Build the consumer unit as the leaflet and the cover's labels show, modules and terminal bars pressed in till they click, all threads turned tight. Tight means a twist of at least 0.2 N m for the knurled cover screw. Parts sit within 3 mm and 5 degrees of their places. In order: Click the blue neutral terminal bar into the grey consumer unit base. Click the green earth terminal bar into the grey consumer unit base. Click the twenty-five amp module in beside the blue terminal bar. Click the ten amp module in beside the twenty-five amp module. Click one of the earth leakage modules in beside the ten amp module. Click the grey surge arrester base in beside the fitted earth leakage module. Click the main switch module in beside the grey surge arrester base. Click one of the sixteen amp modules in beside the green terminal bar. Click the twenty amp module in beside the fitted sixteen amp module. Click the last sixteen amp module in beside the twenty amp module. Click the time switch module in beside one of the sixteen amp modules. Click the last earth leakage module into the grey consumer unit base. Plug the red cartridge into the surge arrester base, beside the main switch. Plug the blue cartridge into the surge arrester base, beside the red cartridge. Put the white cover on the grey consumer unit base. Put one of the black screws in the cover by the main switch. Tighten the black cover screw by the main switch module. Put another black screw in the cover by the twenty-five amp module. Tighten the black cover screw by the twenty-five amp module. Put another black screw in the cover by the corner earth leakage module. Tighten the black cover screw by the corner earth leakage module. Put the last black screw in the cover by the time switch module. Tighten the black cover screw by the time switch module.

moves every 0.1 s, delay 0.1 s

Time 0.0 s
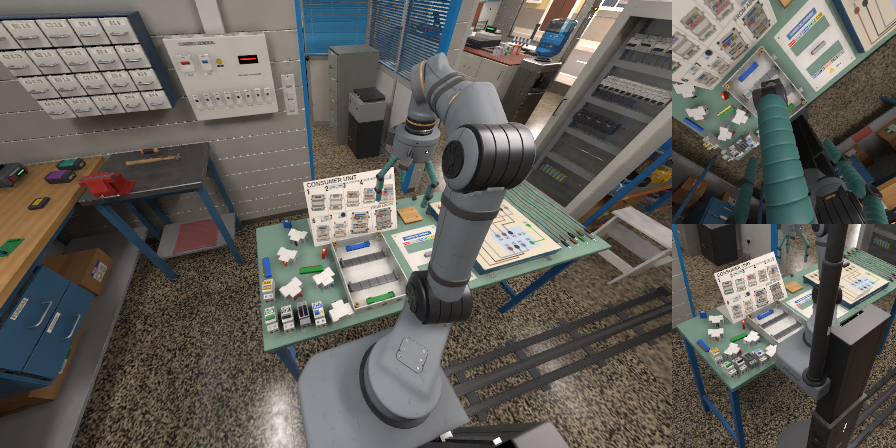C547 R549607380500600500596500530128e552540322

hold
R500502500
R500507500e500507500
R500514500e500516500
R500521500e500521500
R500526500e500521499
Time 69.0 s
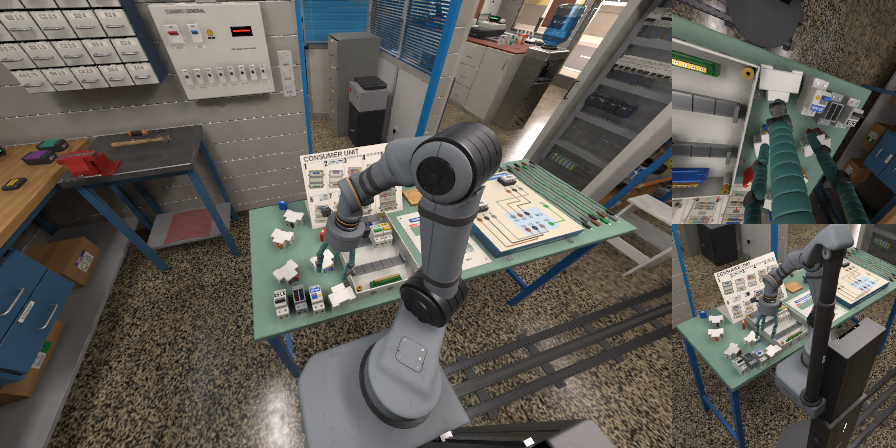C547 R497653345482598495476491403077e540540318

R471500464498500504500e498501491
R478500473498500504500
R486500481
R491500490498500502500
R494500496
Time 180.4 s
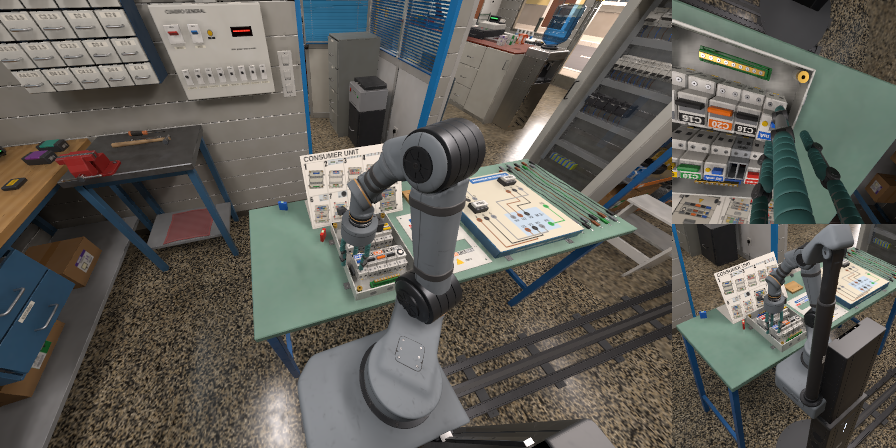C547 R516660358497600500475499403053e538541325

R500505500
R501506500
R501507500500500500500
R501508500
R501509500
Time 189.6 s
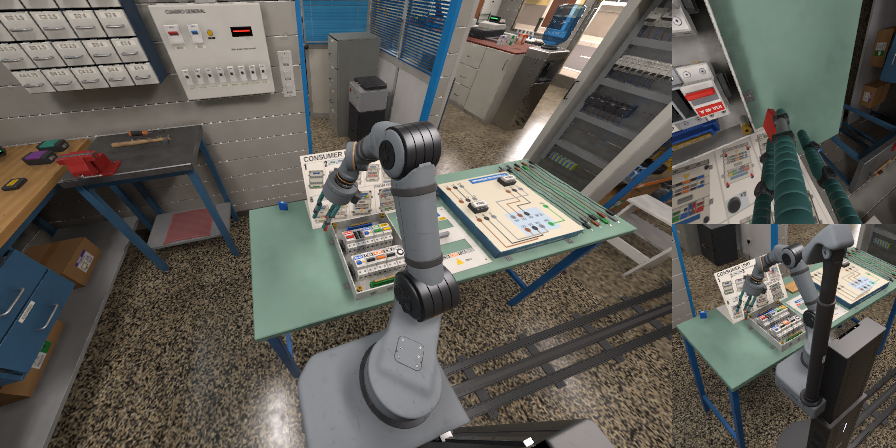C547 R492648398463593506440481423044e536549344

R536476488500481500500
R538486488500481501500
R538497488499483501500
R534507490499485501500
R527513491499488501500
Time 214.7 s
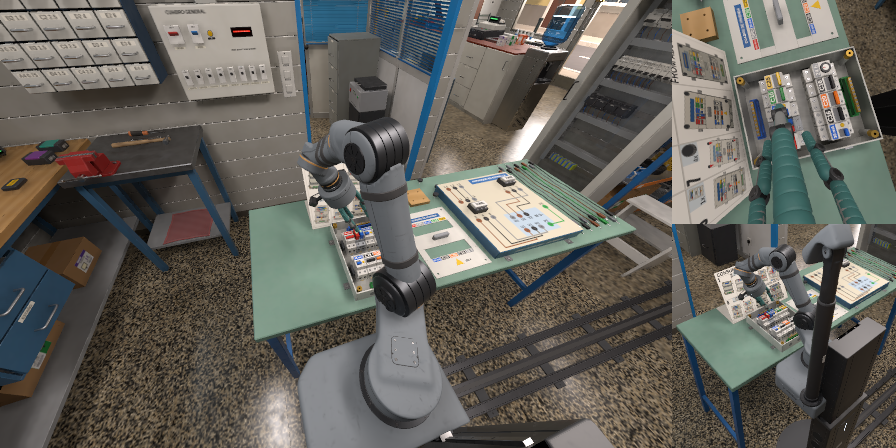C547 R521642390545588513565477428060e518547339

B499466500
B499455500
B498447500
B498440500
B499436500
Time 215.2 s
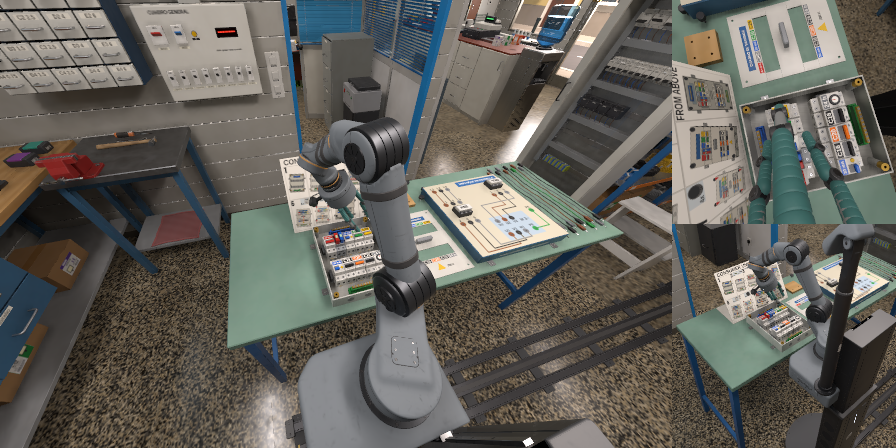C547 R521642390545589512565477428060e514547338

B498433500
B498434500
B499437500
B498441500
B498447500
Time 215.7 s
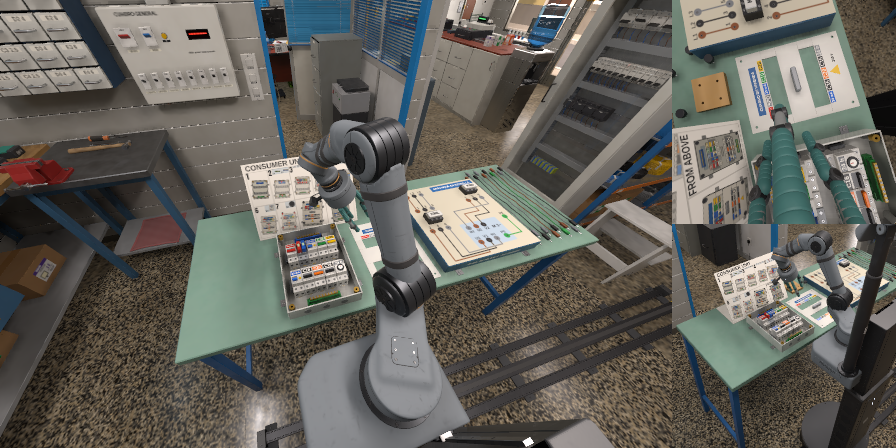C547 R521642390544589512565477428060e514547338

B499456500
B499466500
B499478500
B500489500
hold
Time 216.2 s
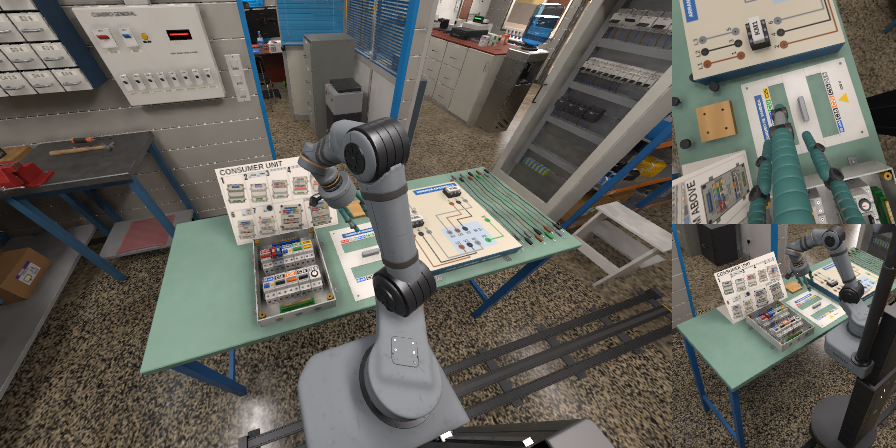C547 R521642390544589512566477428060e516547339

hold
hold
hold
hold
hold
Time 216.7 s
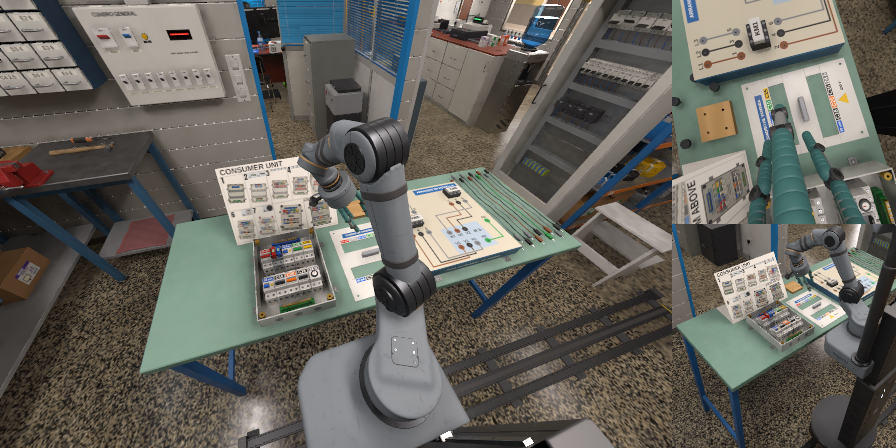C547 R521642390545589512565477428060e517547338

hold
R502503498500502502490
R504507496500504504500
R508511494500507507500
R511516491499510510500
R514521487499513514500
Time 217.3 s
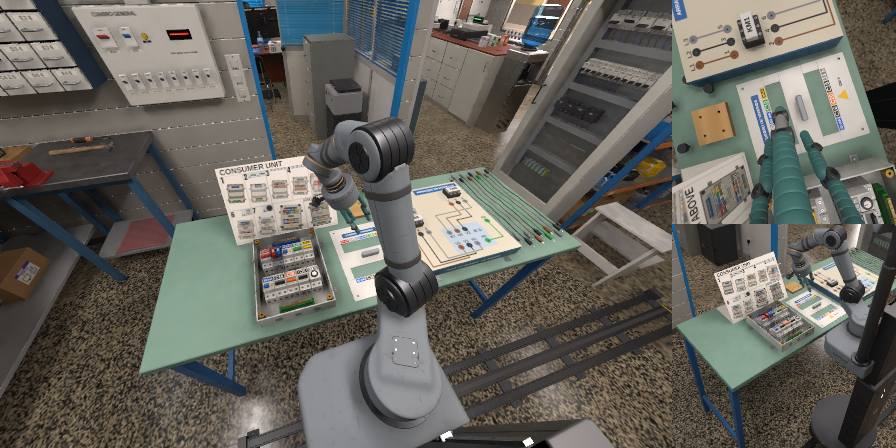C547 R523646388539592509561482423050e522546338

R517525485499516517500
R518527484499517518500
R517527485499517518500
R514523487500515515500
R511517489500512512500
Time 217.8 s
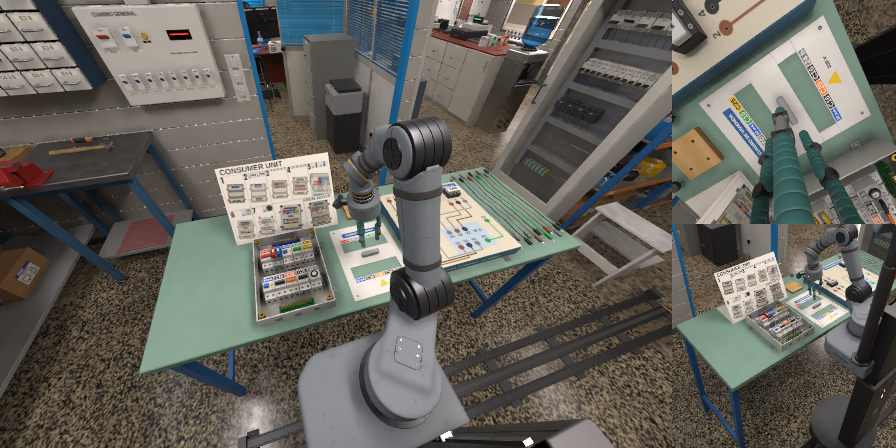C547 R531658380514599501542495409050e535546338

R508512492499508509500
R506508496500505506500
R503505498
R500501499500501501500
hold
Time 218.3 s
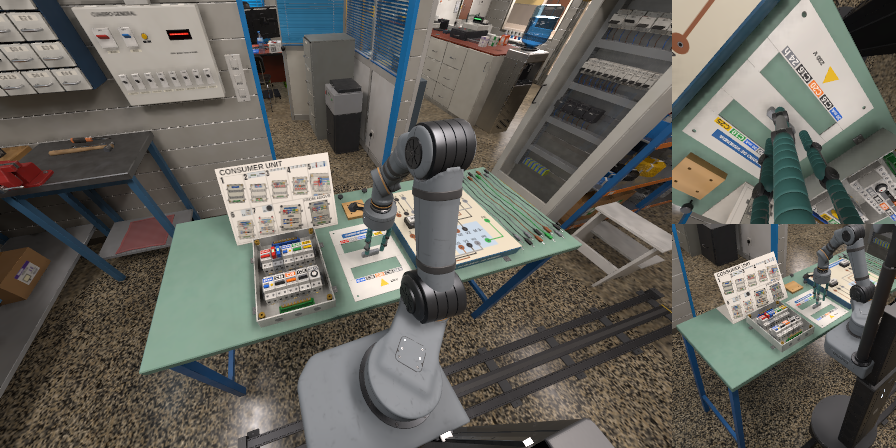C547 R535665377500600500529500404050e543546338

R500500500
hold
R500504500
R500508500
R500514501
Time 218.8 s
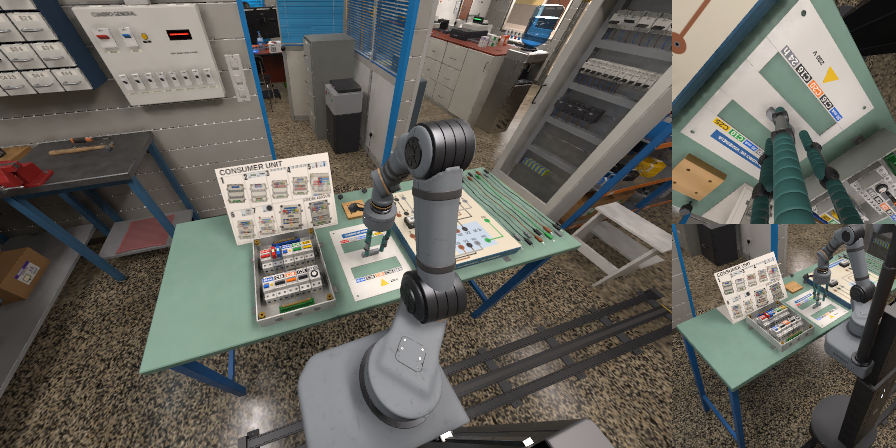C547 R535666377500600500528500404050e543547339

R500518501
R500519500
R499517500
R499512500
R500507500
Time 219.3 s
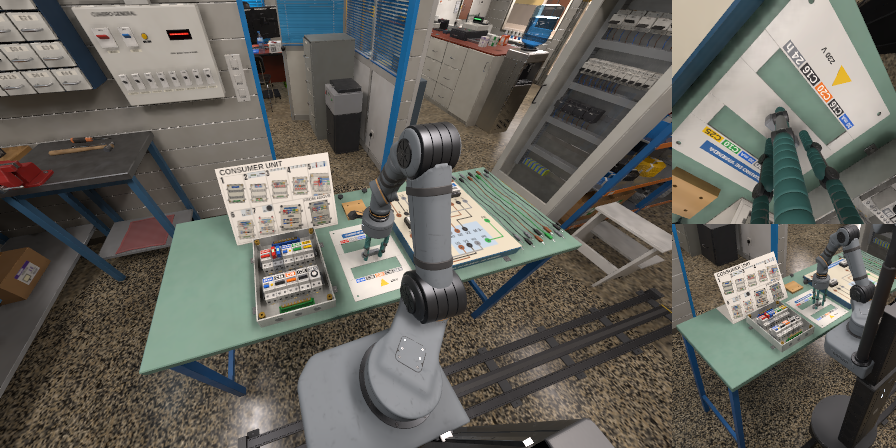C547 R535675377500600500528500404050e541551346

R500503500
R500501500
hold
hold
R500500500500500500461
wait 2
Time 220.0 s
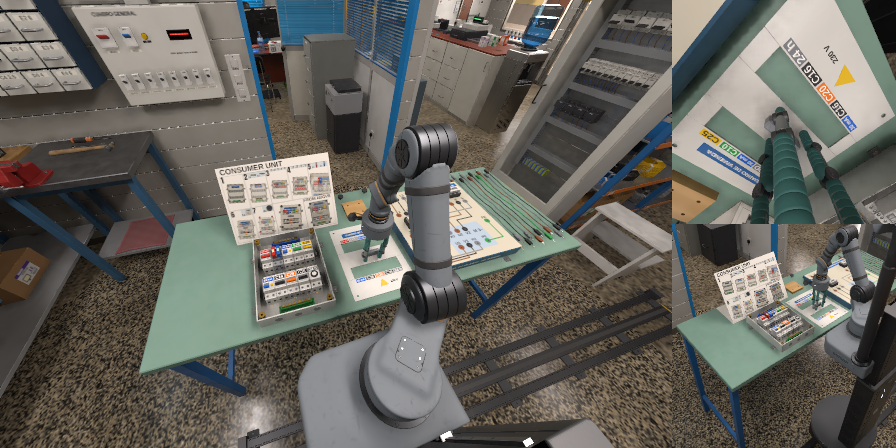C547 R535676377500600500528500404050e541552347

hold
hold
hold
hold
hold
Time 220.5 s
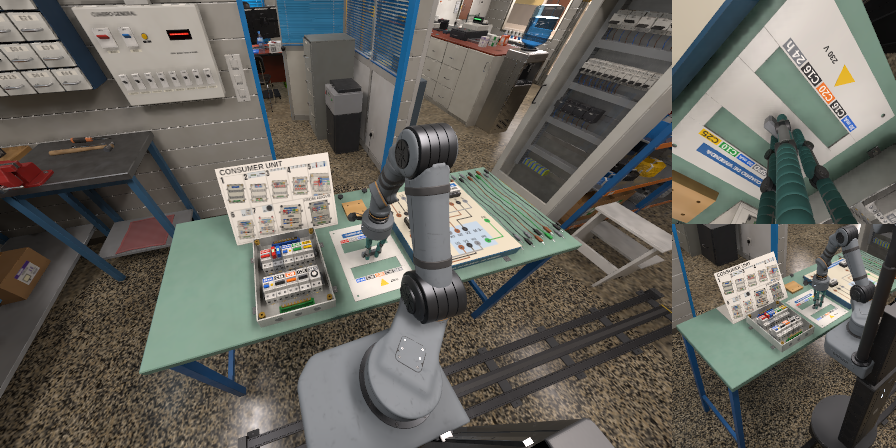C547 R535676377500600500528500404026e541552347

R500499500
R500496500
R500491500
R500484500
R500481500
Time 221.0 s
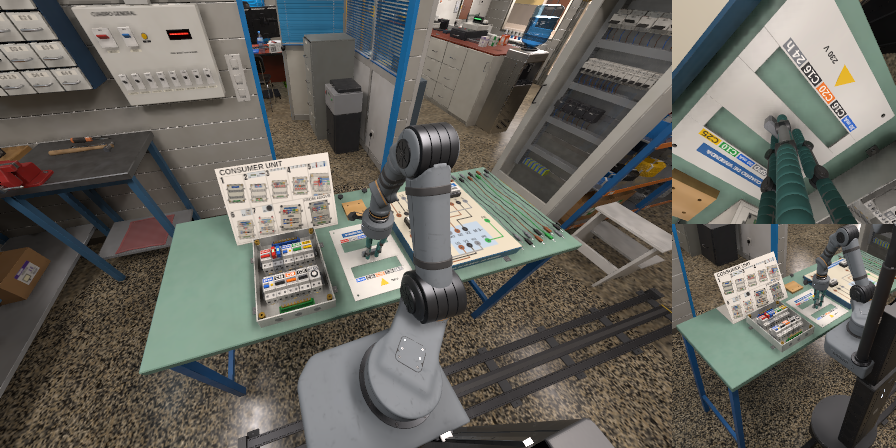C547 R535674377500600500528500404025e542550344

R500482500
R500487500
hold
R500498500
hold
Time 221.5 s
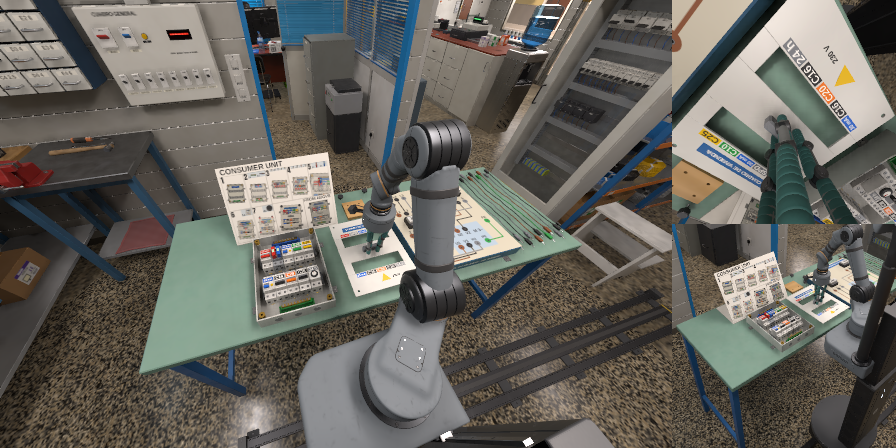C547 R535667377500600500528500404025e543547340

hold
R496495498
R491491497
R484485495
R478480493
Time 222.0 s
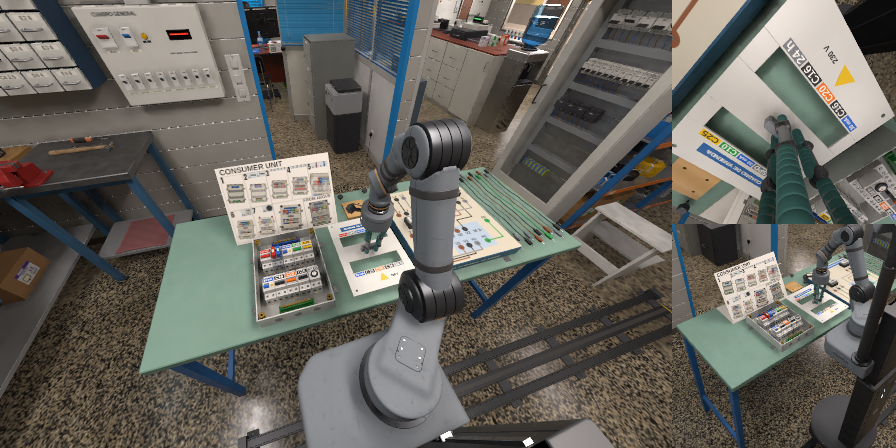C547 R532665376500600500528500404025e542547339

R468477491
R460477488
R452481486499500501500
R448486485
R444491484
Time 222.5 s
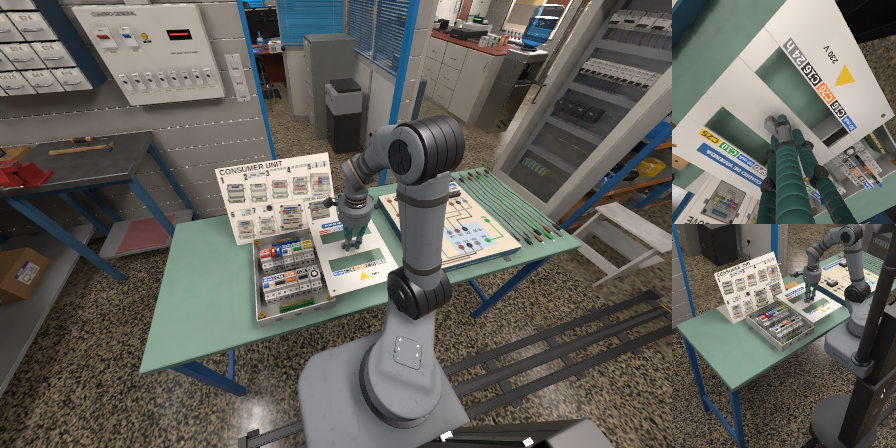C547 R512654370499600500528500404025e534542330

R442496483
R441499482e469504501
R442500483
R445499484499500501500
R449499485
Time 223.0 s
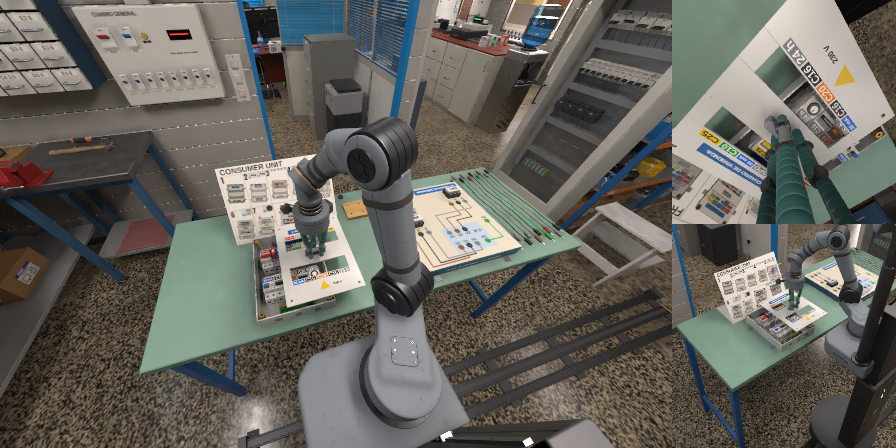C547 R481653362500600499528499404025e517543329

R458499488
R467499490
R479499494
R487499496
R494499498500501501500
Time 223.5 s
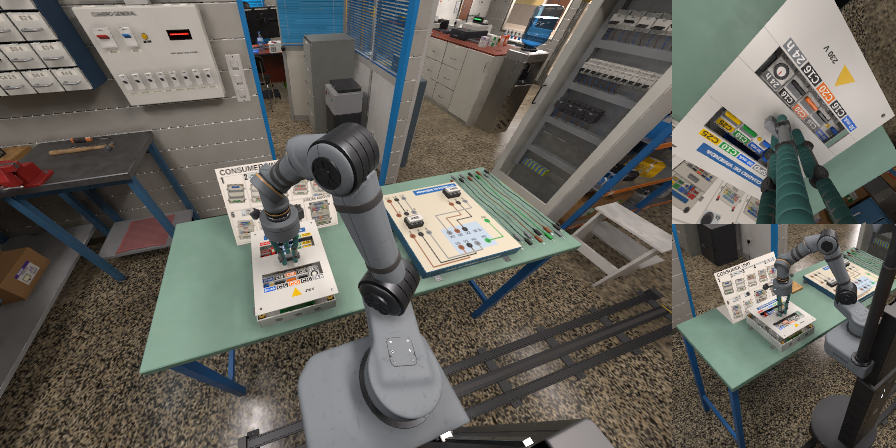C547 R463653356499600498528499404025e503546329

R498499500
hold
hold
hold
R500501501501500499500
R500502502
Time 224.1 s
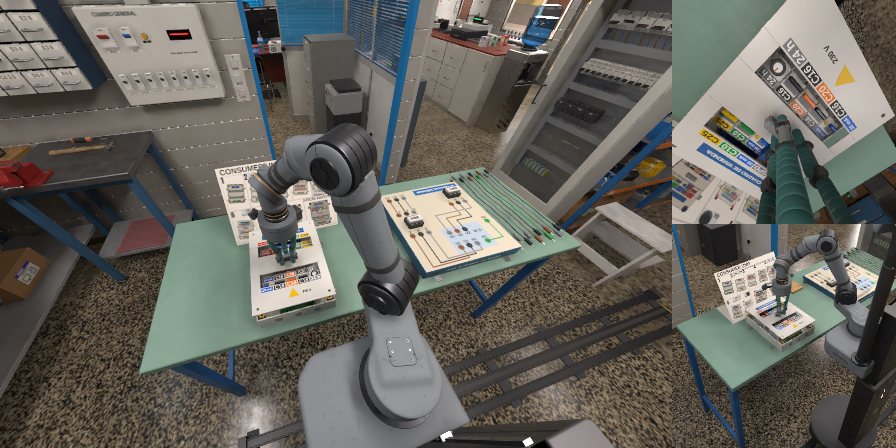C547 R462653356499600499527499404025e502546329

R500503502
R500504501
R501505500501500500500
R500505500
R500504500
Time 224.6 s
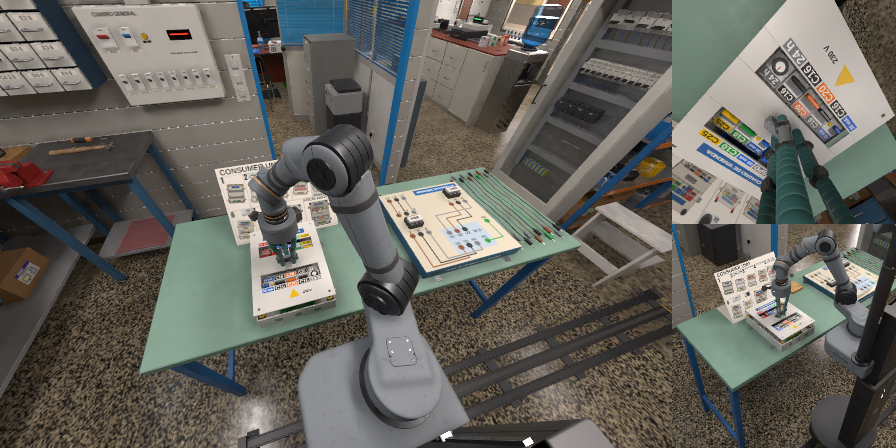C547 R462655357500600500527500404025e501546330

R500505500
R501505500
R501504500
R500504500
R500505499
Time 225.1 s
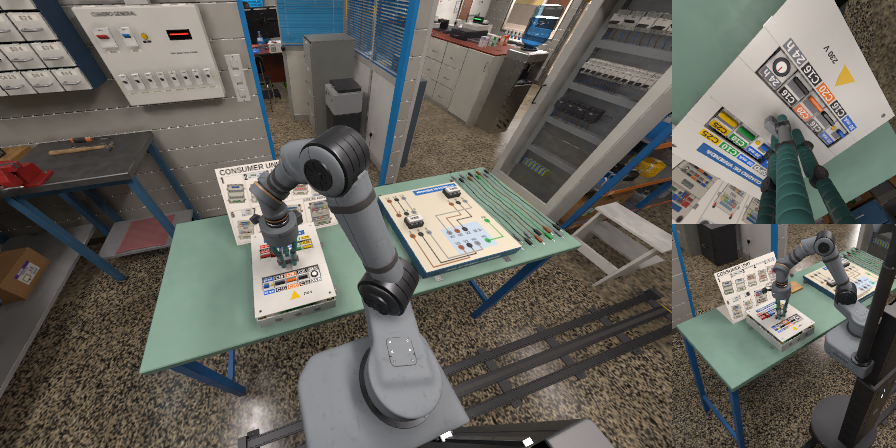C547 R462658357500600500527500404025e500547331

R500505500
R500505500
R500504500
R500504500
R500504500
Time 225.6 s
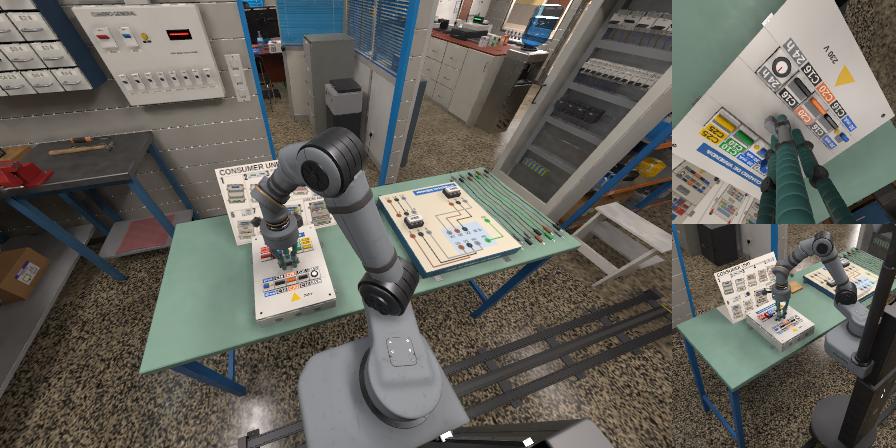C547 R462661357500600500527500404025e498548332

R500505500
R500505500
R500505500
R500506500
R500499500
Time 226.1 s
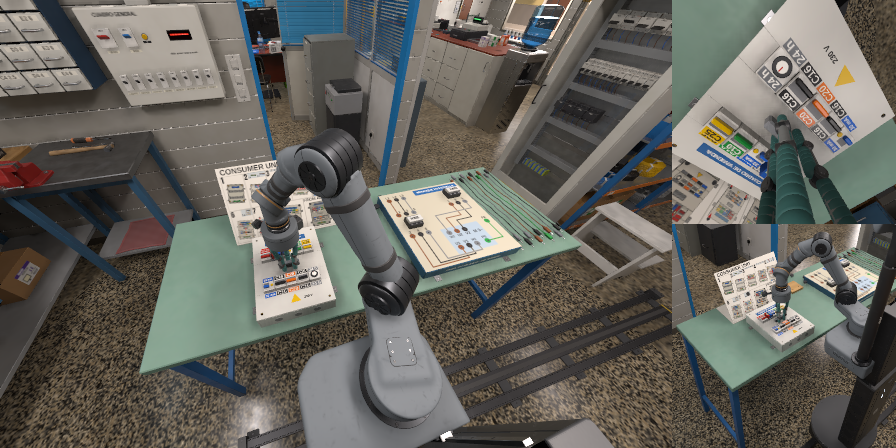C547 R462663357500600500527500404025e497549333

hold
hold
hold
hold
hold
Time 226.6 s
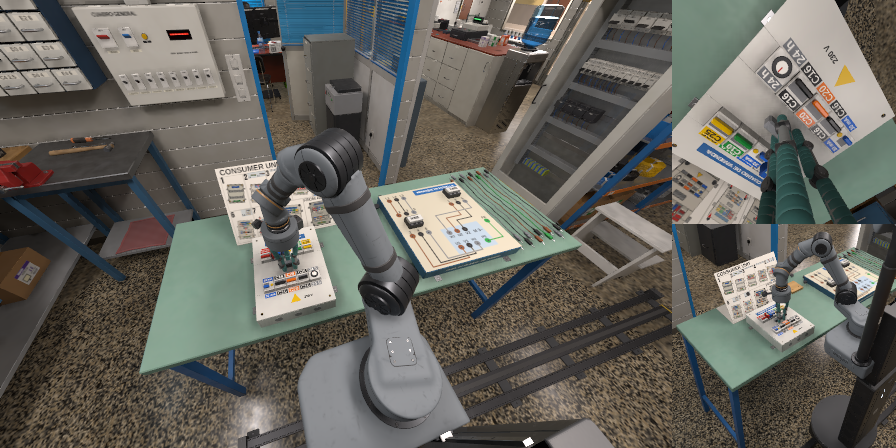C547 R462663357500600500527500404025e497549332

R500500500
hold
hold
R500501500500500500515
hold
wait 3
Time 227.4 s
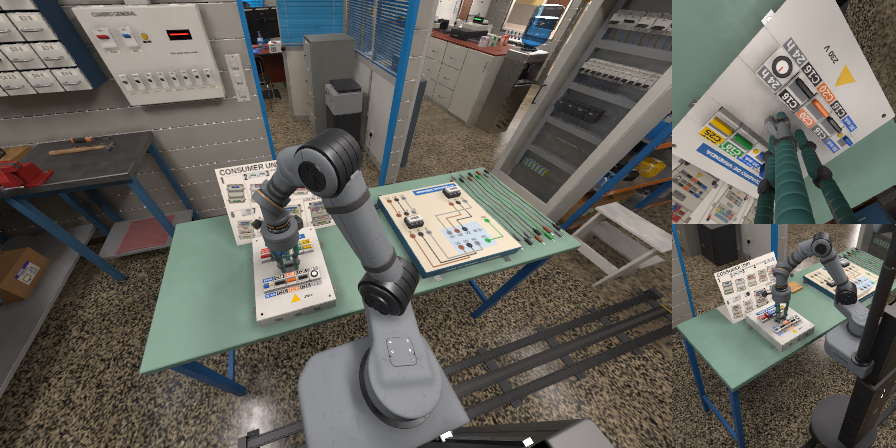C547 R462663357500600500527500404038e497549332

hold
R500498500
R500495500
R500490500
R500484500
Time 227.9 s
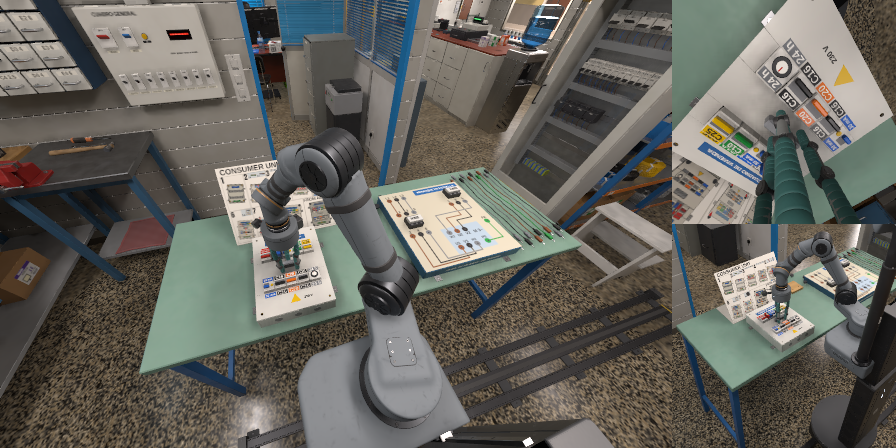C547 R462661357500600500527500404040e498548331

R502478502500498500500
R505474505501495500500
R510473511502489500510
R516476517502483500500
R523482525504476500500
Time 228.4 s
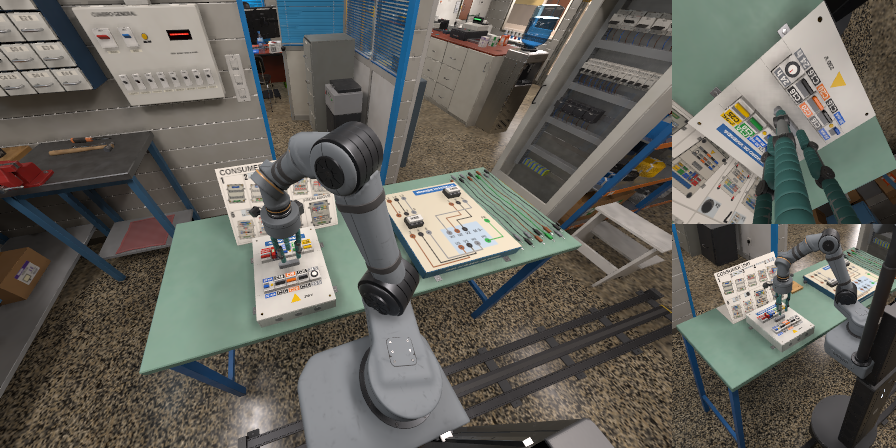C547 R466648362499600503542503409044e507544328

R529488532505470501500
R534493537507465500500
R537497540508461500500
R538499541508459499500
R538500542509459498500
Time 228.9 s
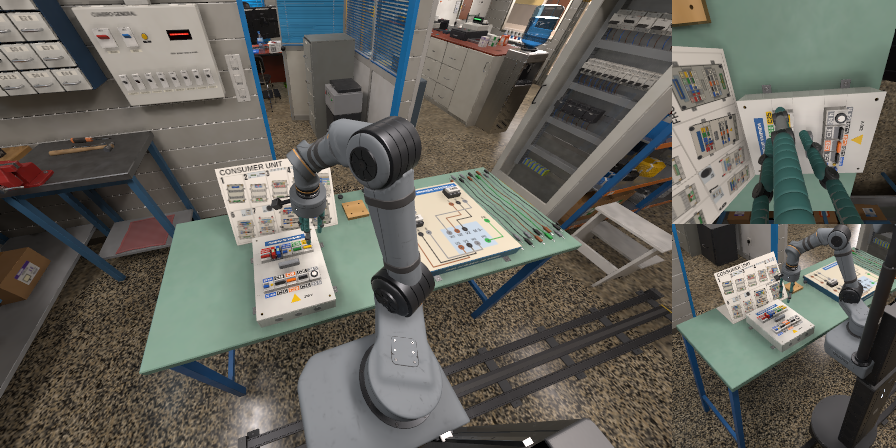C547 R482644379494599511584511448050e518543330

R538500542510459497500
R538500542511460496500
R539499542511460495500
R539499542512460495500
R535501543512461495500
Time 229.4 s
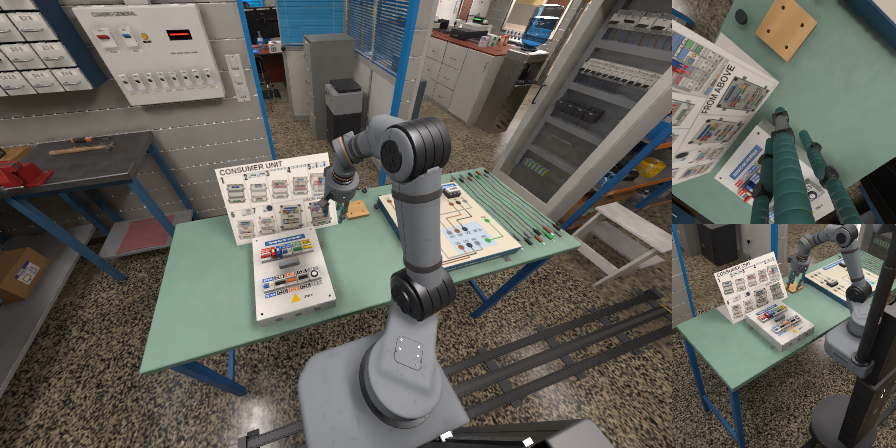C547 R505644403487596523596506528050e535546337

R530504543512464494500
R522508545511469494500
R513511547509474495500
R504516549508479496500
R496521551507483496500
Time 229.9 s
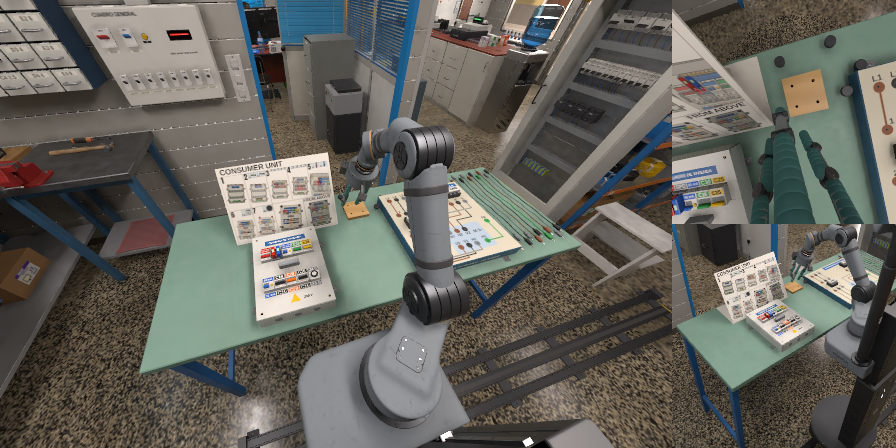C547 R516649428480593531567490573050e541557352

R489523551506487497500
R485524549505490497500
R485522544504492498500
R487518536504494498500
R490513527504495499500
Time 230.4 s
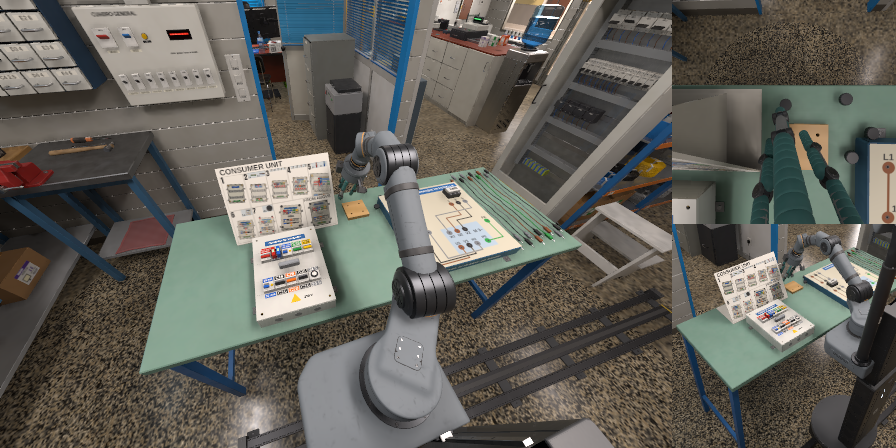C547 R511661451479592533552482584050e535577371

R492509519503497499500
R495505511
R497502505501499500500
hold
hold
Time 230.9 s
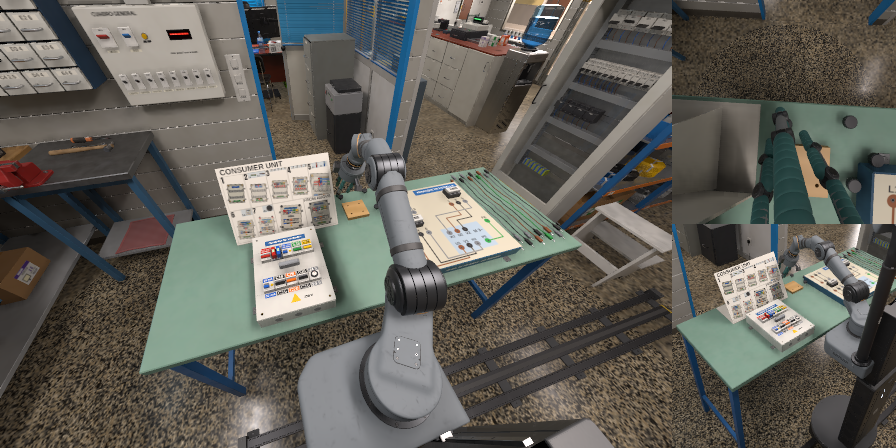C547 R509664457478591534548480585050e532583375

hold
hold
hold
R499500499
hold
hold
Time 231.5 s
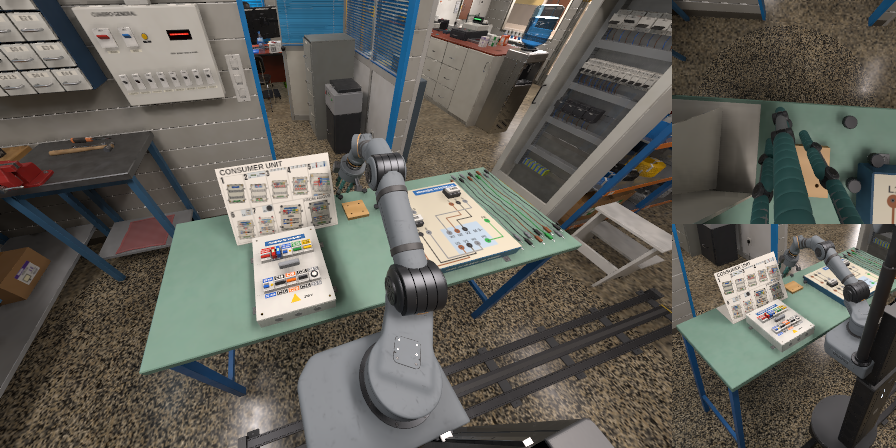C547 R508664457478591534549480585050e532582375

hold
R500503502
R500507503
R499512505
R498515507
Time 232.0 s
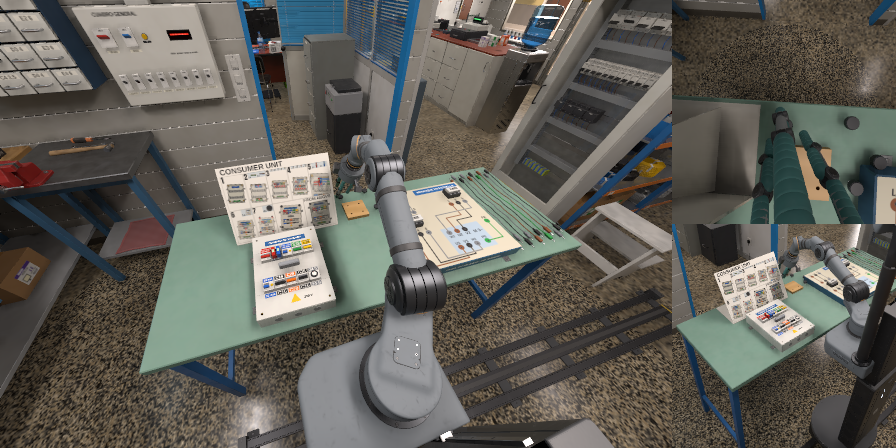C547 R508666458478591534549480585050e532584376

R498516507
R498514506
R498510504
R499506503
hold
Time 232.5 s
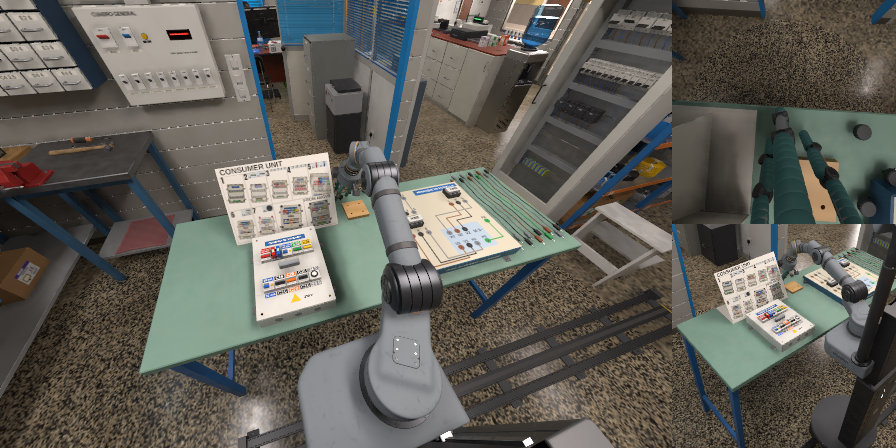C547 R507673461478591534549480585050e530591379

R499501500
hold
hold
hold
R500500500500500500467
hold
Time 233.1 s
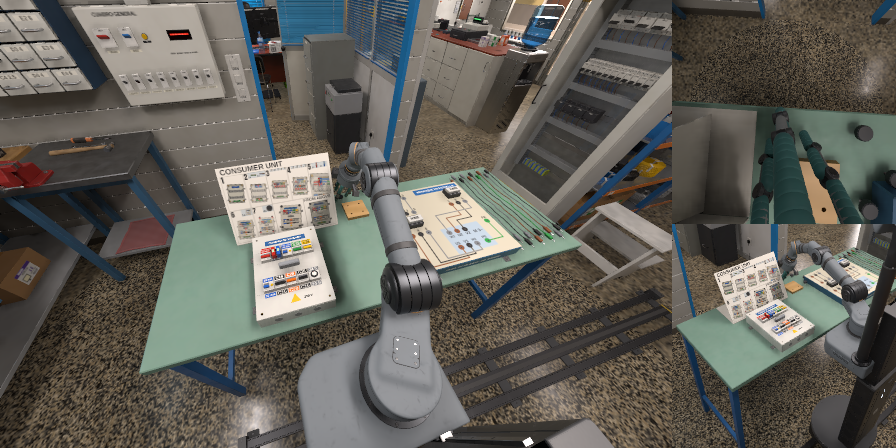C547 R507673461478591534549480585050e530591379

hold
hold
hold
hold
hold
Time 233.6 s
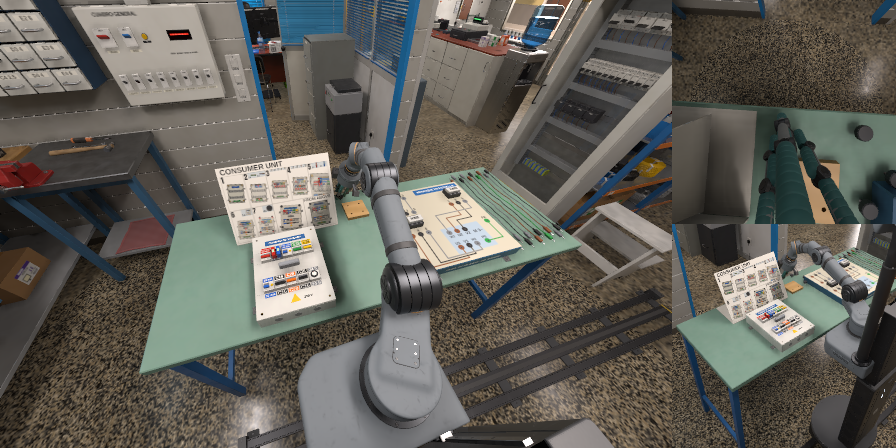C547 R507673461478591534549480585031e530591379

hold
R500499500
R500496500
R500492500
R500486500
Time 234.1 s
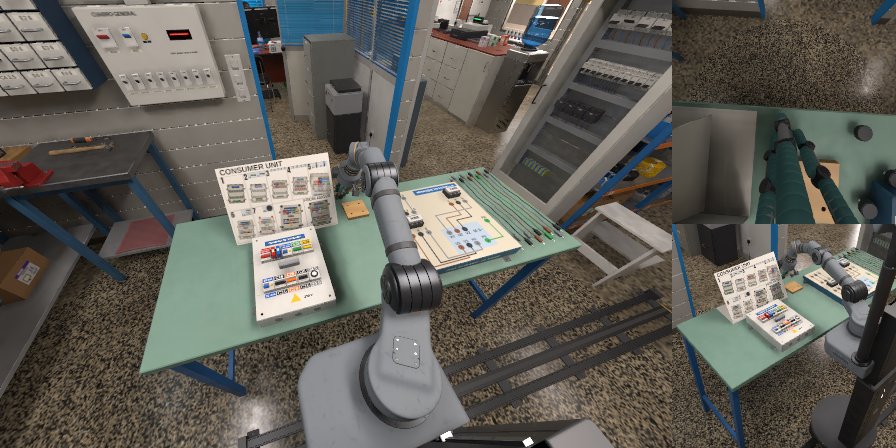C547 R507672461478591534549480585030e530590378

R500482500
R500483500
R500488500
hold
R500498500
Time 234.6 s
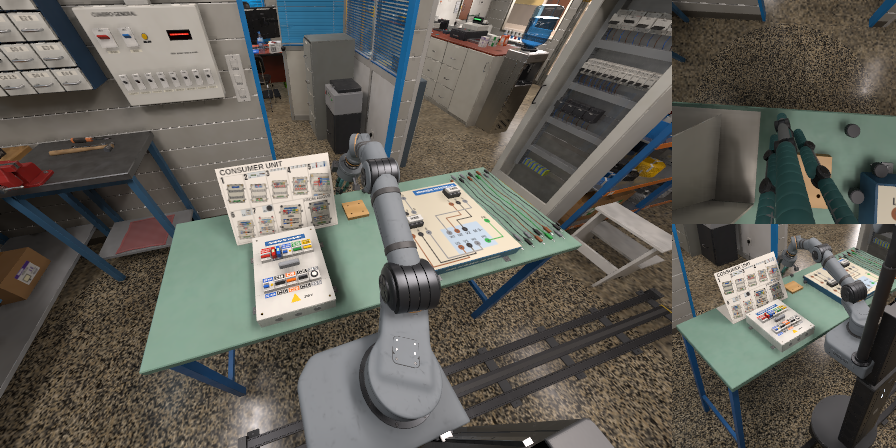C547 R507664461478591534549480585030e530587378

hold
hold
R502499494
R504498487500499500500
R508495477500497499500
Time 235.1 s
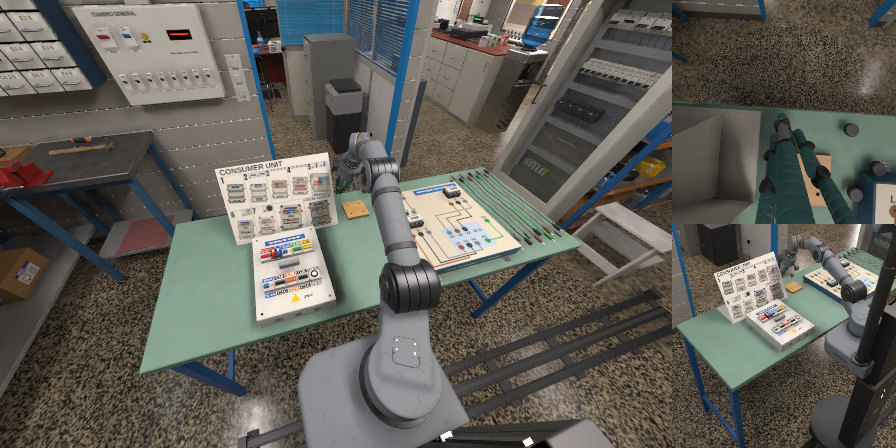C547 R507664460478591534548479585030e531586377

R510493467499496499500e516471478
R512491456498495499500e520468471
R515489447498494498500
R517488441498493498500
R516488439497492498500
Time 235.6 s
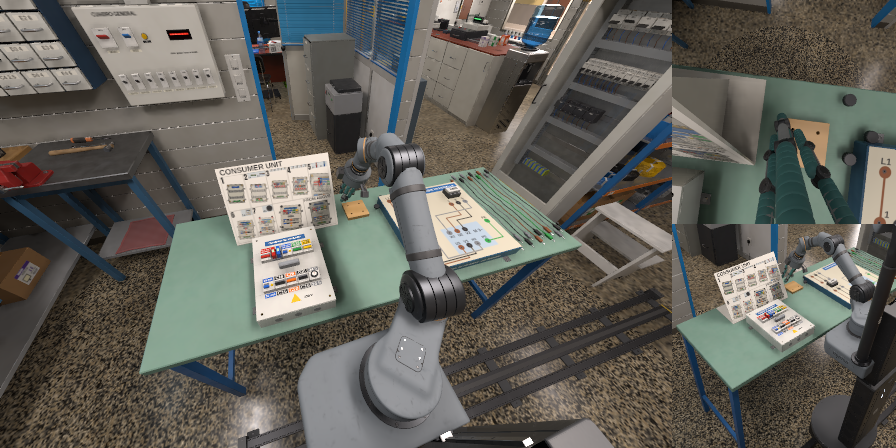C547 R513660438478592533540478589030e541565359

R513489441497491498500
R507490445497489498500
R494492452497486497500
R480494460496482497500
R464496469496478496500
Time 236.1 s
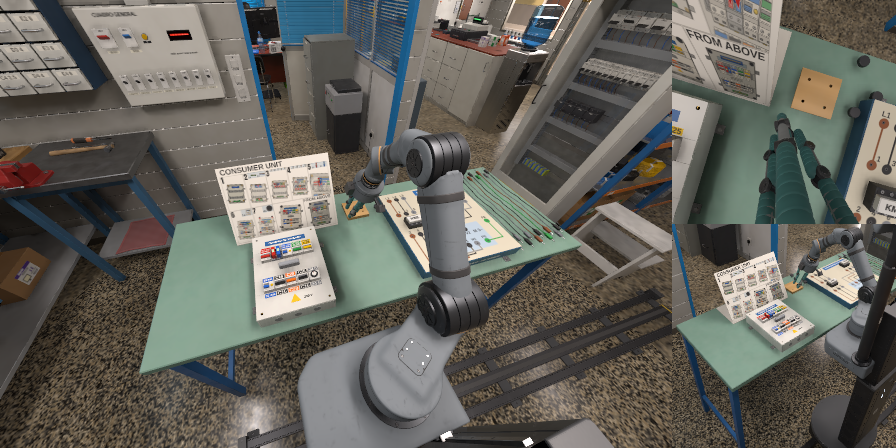C547 R517654411476593527524479595030e546554343

R453498476496475496500
R443499482496472497500
R437500485496470498500
R436501486497470499500
R436501486498470500500
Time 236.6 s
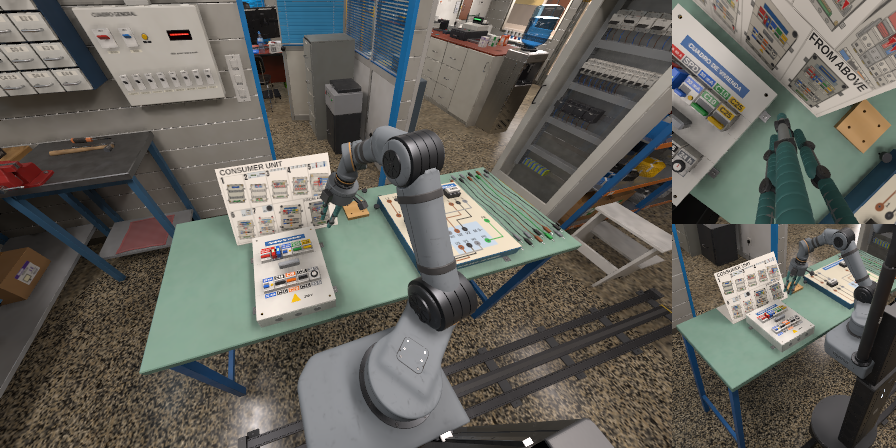C547 R488653398474596506471486595030e529556347

R437500486498470502500
R436499486498470503500
R437500487498471504500
R437500486498471505500
R440500486498472506500
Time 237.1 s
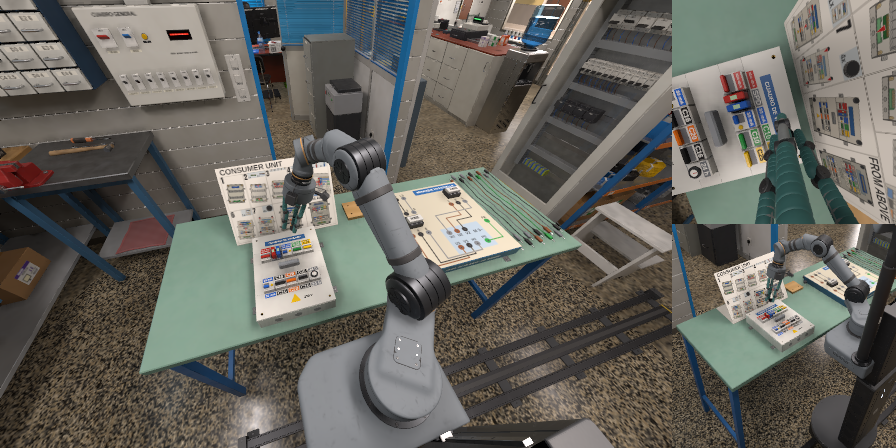C547 R454653391472595486426488566030e505567356

R444500488499474507500
R453500490499478507500
R463500492499483505500
R475499494499489504500
R485499497500493502500
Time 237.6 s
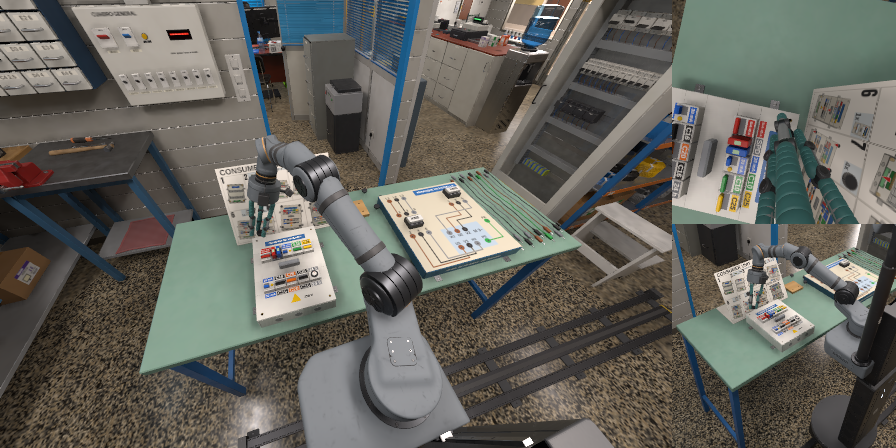C547 R428653385472591471407481531030e485580361

R494499499
R498500500
hold
R500500500
R500501500
R500503500
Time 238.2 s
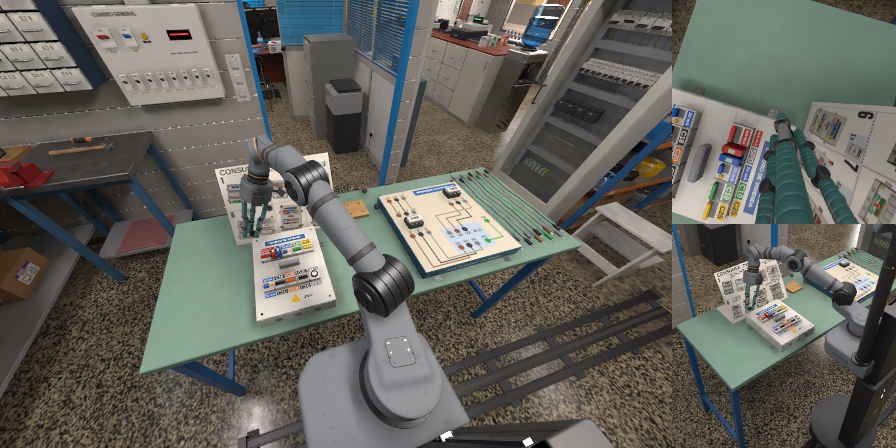C547 R426653385472591470406480527030e483581361

R500506501
R500510501
R500511501
R500509501501500499500
R500506500
